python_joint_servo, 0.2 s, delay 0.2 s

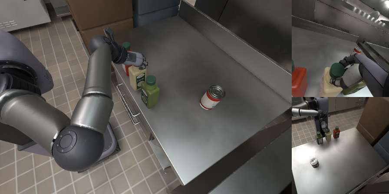R joints 108 64 81 133 57 76 -64, 481 -114 1076, 26 38 -89, 84 -54 2, 34, tips 12 14 104, 18 61 106, 3 62 106, -11 53 102. Torso joints 804. Camera 296 -507 1495, 27 45 -85, 87 -49 2
arm.servo_j([1.889, 1.114, 1.415, 2.318, 0.992, 1.324, -1.124])
arm.gripper.move(0.034)
arm.move_thumb(0.012, 0.014, 0.104)
arm.move_index(0.018, 0.061, 0.106)
arm.move_middle(0.003, 0.062, 0.106)
arm.move_ring(-0.011, 0.053, 0.102)
torso.move(0.804)

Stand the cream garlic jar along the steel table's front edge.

arm.servo_j([1.904, 1.107, 1.425, 2.312, 1.016, 1.334, -1.131])
arm.gripper.move(0.038)
arm.move_thumb(0.012, 0.012, 0.104)
arm.move_index(0.018, 0.063, 0.106)
arm.move_middle(0.003, 0.064, 0.106)
arm.move_ring(-0.011, 0.056, 0.102)
